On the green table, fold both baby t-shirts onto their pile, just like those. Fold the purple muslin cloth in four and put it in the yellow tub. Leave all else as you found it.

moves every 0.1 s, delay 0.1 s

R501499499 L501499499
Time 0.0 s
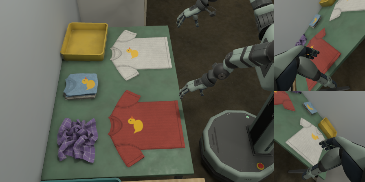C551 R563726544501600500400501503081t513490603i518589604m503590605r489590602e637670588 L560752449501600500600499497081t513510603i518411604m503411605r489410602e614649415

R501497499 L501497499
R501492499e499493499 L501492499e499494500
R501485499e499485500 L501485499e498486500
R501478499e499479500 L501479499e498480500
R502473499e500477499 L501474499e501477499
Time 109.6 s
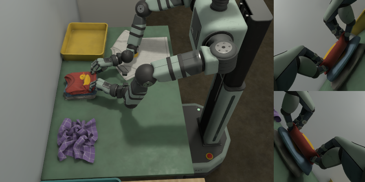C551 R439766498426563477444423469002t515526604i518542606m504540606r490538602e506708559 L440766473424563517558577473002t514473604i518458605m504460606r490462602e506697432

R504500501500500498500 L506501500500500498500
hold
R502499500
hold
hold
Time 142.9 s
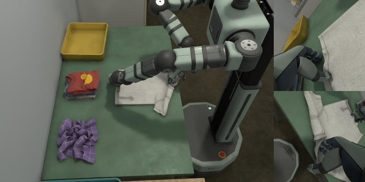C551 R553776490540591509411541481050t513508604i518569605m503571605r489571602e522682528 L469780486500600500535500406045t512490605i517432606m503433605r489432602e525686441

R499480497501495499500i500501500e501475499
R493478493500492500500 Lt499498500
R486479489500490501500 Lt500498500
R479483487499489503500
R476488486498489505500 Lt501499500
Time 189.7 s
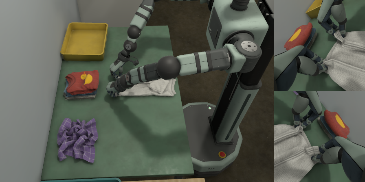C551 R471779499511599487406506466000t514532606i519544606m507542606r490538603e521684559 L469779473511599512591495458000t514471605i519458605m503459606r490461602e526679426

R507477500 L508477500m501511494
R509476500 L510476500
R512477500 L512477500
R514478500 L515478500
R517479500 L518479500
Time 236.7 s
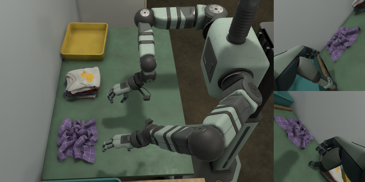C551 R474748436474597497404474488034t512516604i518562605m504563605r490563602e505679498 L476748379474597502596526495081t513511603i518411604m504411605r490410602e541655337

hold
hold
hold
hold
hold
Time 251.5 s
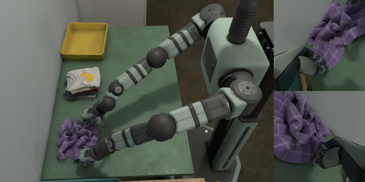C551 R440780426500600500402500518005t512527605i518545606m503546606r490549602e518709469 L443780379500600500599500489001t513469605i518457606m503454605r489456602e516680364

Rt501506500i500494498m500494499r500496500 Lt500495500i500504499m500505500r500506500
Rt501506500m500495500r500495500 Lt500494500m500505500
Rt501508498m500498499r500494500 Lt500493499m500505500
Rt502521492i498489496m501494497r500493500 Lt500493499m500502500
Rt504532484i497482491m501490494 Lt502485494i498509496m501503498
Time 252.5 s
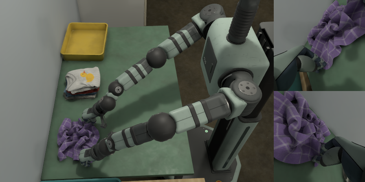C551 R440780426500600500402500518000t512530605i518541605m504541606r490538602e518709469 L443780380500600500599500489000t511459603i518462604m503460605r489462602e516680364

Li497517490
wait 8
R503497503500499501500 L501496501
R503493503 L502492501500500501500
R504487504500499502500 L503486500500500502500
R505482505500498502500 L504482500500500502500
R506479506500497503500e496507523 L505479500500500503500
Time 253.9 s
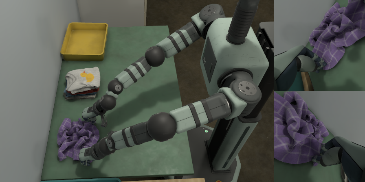C551 R441777427499600500401498516000t512530605i518541605m504541606r490538602e517711474 L444777380499600500599501489000t511459603i518462604m503460605r489462602e516677363

R507476506501497503500e497507523 L507478501500500504500e505486488
R508476507501496504500 L508477502501500504500
R509477508500496504500 L509477502501500504500t501504501i500496501m500498500r500497500
R510478509500496505500 L510477503500500504500r500496500
R511478510501496505500 L511478504500500505500t502494498i499503499m500502499
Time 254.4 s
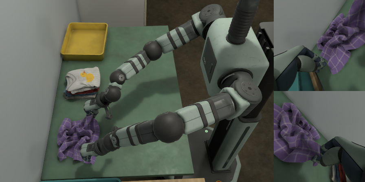C551 R444766430492600501401492510000t512530605i518541605m504541606r490538602e515715488 L446766380492600501599508490000t511459603i518461604m503459605r489462602e520668357

R512478510501496505500 L511478505500500505500t504483492i498511495m501506497
R512478510500496505500 L511478504501500505500t503489495i499508497m500504498
R512478510500496505500 L511478504501500505500t502499499i500502499m500501499
R511478510500496505500 L511478504500500505500t501503500i502499501m499501500
R510478509500496505500 L510478505500500505500
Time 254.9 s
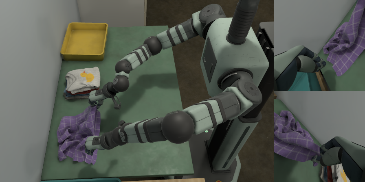C551 R449753435481598500402481502000t512531605i518541605m504541606r490538602e516718501 L452753382482598502598518490000t510459603i518459605m503457605r489458602e527658351

R510479509500496505500 L510478505500500505500t501500499
R509478510500497505500 L510478505501500505500
R509478509500496504500 L509478505501500505500
R509478510500496504500 L509478505500500505500e510492492
R509478510500496505500e506506509 L509478506500500505500
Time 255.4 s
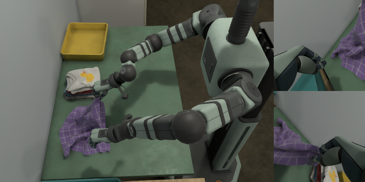C551 R453743439474596499404474496000t512531605i518541605m504541606r490538602e518720505 L456743384474596503596526490000t511461602i519459605m502458606r489458602e532652347

R509478510500496505500 L509477506501500505500t500500499
R509478509500496505500 L508478506501500504500i501500500
R508480508500497504500 L507480505500500504500
R507483508499497504500 L507483505500500504500
R505487506499498503500 L506487504500500503500
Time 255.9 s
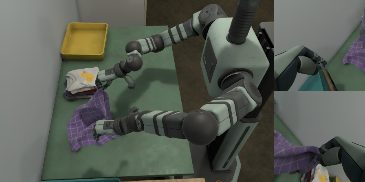C551 R457732444466594496407465489000t512531605i518541605m504541606r490538602e521724508 L459732387466594504593535491000t511461602i520459605m502458606r489458602e538647344

R504490505500499502500 L504490503500500502500
L502494502t500499500
R502498501
hold
Li499500500
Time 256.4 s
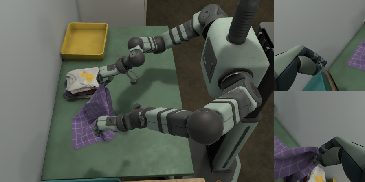C551 R458728445463593495408463487000t512531605i518541605m504541606r490538602e522726508 L461727388463593504592537491000t511461602i520459605m502458606r489458602e540645344

hold
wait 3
R501499501500499500500 L503502502500500499500t500502501i500499501m500499500r500498500
R501499501500498500500 L506506504500500498500t500510502i501492502m500492501r500493500
R501499502500497500500 L510510507499500497500t500518502i501484502m499487501r500485500
R501499502500496500500 L513513509499500495500t500520501i501483501m500485500
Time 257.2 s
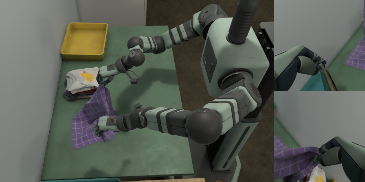C551 R458728445463593494408463485000t512531605i518541605m504541606r490538602e522726509 L463730389465594504593535490004t511469604i520453607m502452606r489452602e538646345

R502499501500495500500 L514516511499500494500i500486500m501489499r501492500
R502498501500495501500 L514517512499499494500t501507500i499491499m501493499r500494500
R502498501500496500500 L514519513499499494500t501502500i499496498r500496500
R501499501500496500500e497494508 L513519514500499493500i499499499
R501500501499496500500e496491511 L512519515500499493500
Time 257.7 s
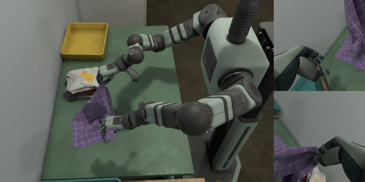C551 R458728445464593492410463478000t512531605i518541605m504541606r490538602e522725511 L469739394475597502596525491030t511482604i519439606m503440605r489441602e534646350

R501498502499496500500e496490512 L510518516499499494500
R502499501500496500500e497492509 L509518518499499495500t501499501i499501500m501500500
R501498500500496500500e496491509 L509517518500499495500
R501499501500497500500e497492509 L509518519500499494500
R501499501500497500500e497492509 L508518520499499494500i500500499
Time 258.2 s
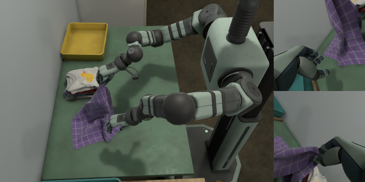C551 R458728446464593489412462472000t512531605i518541605m504541606r490538602e521721516 L474749403486599501599514493029t512481605i518440606m503440606r489440602e525649359

R502499500500497500500e497492509 L507518522499499495500
R502499501500497500500e497492508 L506517521500499495500
R502498501500497500500e498492507 L504518521500499496500
Re498492507 L503519519500499496500
R501499500500498500500 L501519519500500497500
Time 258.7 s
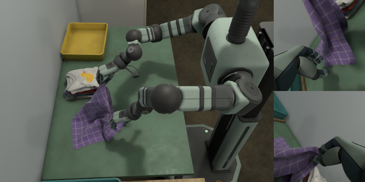C551 R458728446465593487413462467000t512531605i518541605m504541606r490538602e519716520 L477760415496600500600504495028t512481605i518440605m504440606r489440602e516656375

R501499500500498500500e498493506 L500519517500500497500
R501499500e497492505 L499518515
R501499499500499500500e497492505 L498516513500500499500
Re497493504 L498512510500500499500
R502499500 L499508507
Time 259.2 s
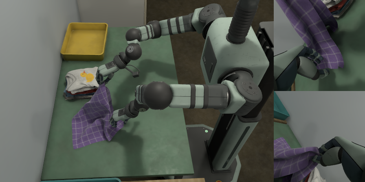C551 R458728446465593486414462465000t512531605i518541605m504541606r490538602e518714523 L477769422499600500600501495028t512481605i518440605m504440606r489440602e513663381

L500504503
Rt505534482 L501500501
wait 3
R501499500
L500500499
R501499499
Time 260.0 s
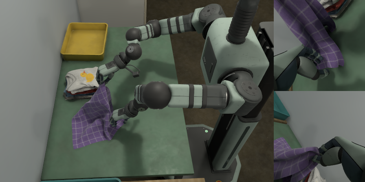C551 R458728446465593486414463465000t512531605i518541605m504541606r490538602e518713523 L476770424500600500600500495028t512481605i518440605m504440606r489440602e512665383

hold
hold
hold
L501500501
L500501503
L500502505
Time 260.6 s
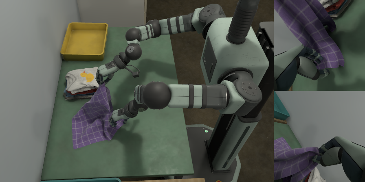C551 R458728445465593486414462465000t512531605i518541605m504541606r490538602e518713523 L476771424500600500600500495028t512481605i518440605m504440606r489440602e512666384

L499504506500499500500
L498506507
L499507508500499500500
L499507506
L499508505500499500500
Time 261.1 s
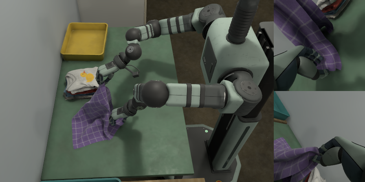C551 R458728445465593486414463465000t512531605i518541605m504541606r490538602e518713523 L475774427500600500600500496028t512481605i518440605m504440606r489440602e511668387

L499508504
L499509503500499500500
L499509502
L500508502
L500506501500499500500
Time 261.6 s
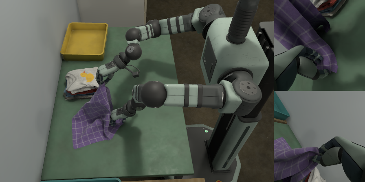C551 R458728445465593486414462465000t512531605i518541605m504541606r490538602e518713523 L474779429500600500600500497028t512481605i518440605m504440606r489440602e511673390

L501504500
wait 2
Lt501500500
hold
Lt502500500
hold
Lt501497500i500502500m500504500r500504500
Lt501495500i500504500m500505500r500505500
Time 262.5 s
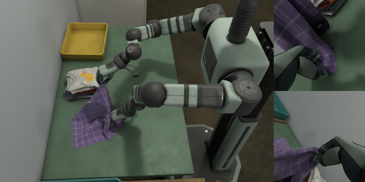C551 R458728445465593486414463465000t512531605i518541605m504541606r490538602e518713523 L474780429500600500600500498028t512481604i518440605m504440605r489440602e511674391

Lm500505500r500505500
Lt501495500i500504500m500505500r500506500
Lt501495500i500504500m500505500r500505500
Lt501495500i500504500m500505500r500506500
Lt501495500i500504500m500505500r500506500
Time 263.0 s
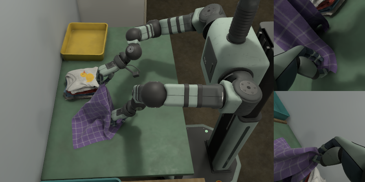C551 R458728446465593486414462465000t512531605i518541605m504541606r490538602e518713523 L474780430501600500600499498019t512478605i518445605m504447605r489448602e511674391

Lt501494500i500504500m500505500r500506500
Li500504500m500505500r500506500
Lt500494500i500504500m500505500r500506500
Lt500494499i500504500m500506499r500506500
Lt500493499i500504500m500506499r500505500
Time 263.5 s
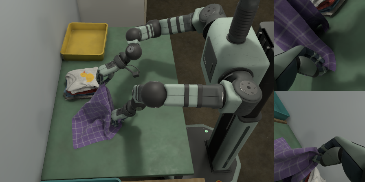C551 R458728445465593486414462465000t512531605i518541605m504541606r490538602e518713523 L474780430501600500600499498008t512473605i518451605m504454606r489456603e511674391

Lt501493500i500505500m500505500
Li500505500m500504500
Lt501499500i500505499
Li500506499
Lt501492498i499503499
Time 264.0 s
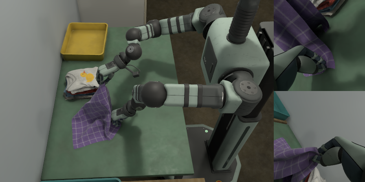C551 R458728445465593486414462465000t512531605i518541605m504541606r490538602e518713523 L474780430500600500600500498000t512468605i518458605m504461605r489461603e511674391

Lt502480492i498508496m500505497
Lt504469485i498514493m501508495
Lt505468482i498517491m501509494
Lm502508495
Lt506473484
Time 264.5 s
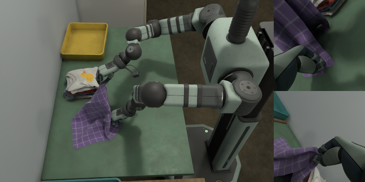C551 R458728446465593486414463465000t512531605i518541605m504541606r490538602e518713523 L473780430500600500600500498000t511461603i517460605m502462604r489461603e511675391

Li498515492
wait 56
L501499499
L501496498
L501492498500501501500
L501488498
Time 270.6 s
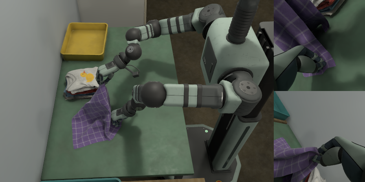C551 R458728446465593486414463465000t512531605i518541605m504541606r490538602e518713523 L474780429500600500600500498000t511458602i518461604m502462604r489461603e511674391

L502487498500501501500
L502488498
L501490498500501501500
L501493499
L501496499
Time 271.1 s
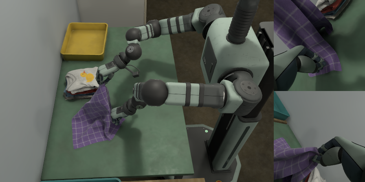C551 R458728445465593486414462465000t512531605i518541605m504541606r490538602e518713523 L474774428498600500600502496000t511458602i518461604m502462604r489461603e511669389

hold
hold
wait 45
R500500500e499494504 Lt506477486i498514492
R499501500e498491506 L501500501t504490494i499504497m501499499r499493501
R498503501500499500500e499492507 L500500501500499501500t502514502i500485502m500481503r499482501
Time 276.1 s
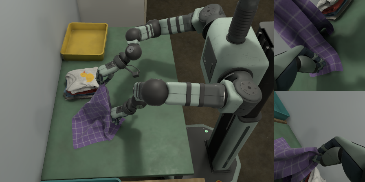C551 R458728445465593486414463465000t512531605i518541605m504541606r490538602e518712524 L474773428498600500600502496000t511458602i518461604m502462604r489461603e511668389

R497505501500498500500e500495507 L500500502t502527503i500474502m500475501r499476500
R496507501 L500500502500499501500i501480501m500479501r501479499
R496508501500498500500 L500500502500498501500t500521501i500485499m501487499
R495508501500498500500 L500500502m501493499r501493499
R495508501500498500500 L500500502
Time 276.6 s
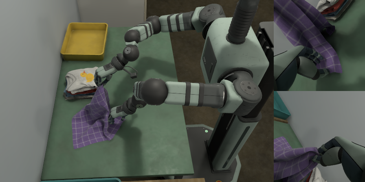C551 R455732446466593485415463463000t512531605i518541605m504541606r490538602e518710527 L473774429497600500600503499036t513485605i518436606m503437605r489435602e511670391

R495508501 L500500502500499501500t500502500
R495508501500498501500 L500500502500498501500
R496507501500498501500
R497506501 L501500501500499500500
R498504500500499500500 L501500501
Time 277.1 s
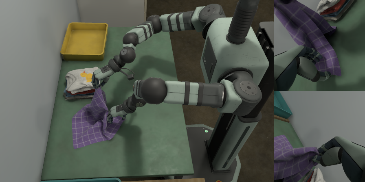C551 R452736447466593484416462460000t512531605i518541605m504541606r490538602e519710529 L473774430496600499600504501042t512488605i518434605m503433605r489433602e511671392

R499502500
R500501500
hold
R501499499
hold
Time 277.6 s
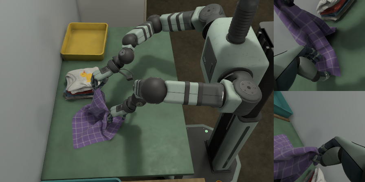C551 R451738447466593484417462460000t512531605i518541605m504541606r490538602e520710529 L473774431496600499600504501042t512488605i518434605m503433605r489433602e511671393

L500499500
hold
L501500500500499501500
L501502500
L500505500
L498507500
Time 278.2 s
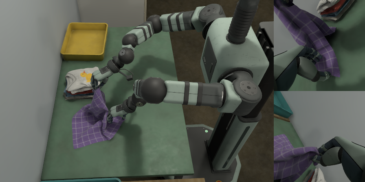C551 R451738447466593484417462460000t512531605i518541605m504541606r490538602e520710529 L472775431495600499600505502042t512488605i518434605m503433605r489433602e511672393

L498509501501499499500
L499510501e499512499
L499508501
L499505500
L500503500
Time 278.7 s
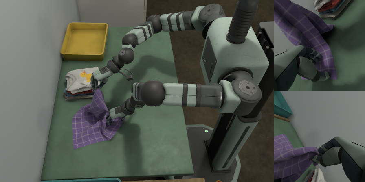C551 R451738447466593484417462460000t512531605i518541605m504541606r490538602e520710529 L471779432496600500600504503043t512489605i518434605m503433605r489433602e511676394

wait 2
Lt501499500
hold
Lt501498500i500501500m500501500r500501500
Lt501495500i500504500m500504500r500505500
Li500505500m500505500
Li500505500m500505500r500505500
